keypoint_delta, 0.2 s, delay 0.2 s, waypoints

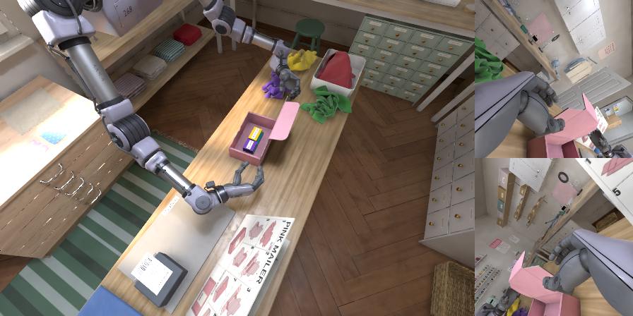R 42 697 359, 41 0 91, 91 8 -41, 34, tips 15 22 125, 23 71 125, 5 71 125, -13 72 122, -33 72 109. L 212 697 745, -40 -1 -92, -91 -8 40, 34, tips 15 -22 124, 23 -72 125, 5 -71 126, -13 -72 122, -33 -72 110. Base. Camera 1669, -2 87 50, 100 2 0

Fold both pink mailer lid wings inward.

R530500544505501499496501503t500500500i500500501r500500500l500500500 L488499447495501503503503499t500500500i500500500m500500500r500500500l500500500 B500500500
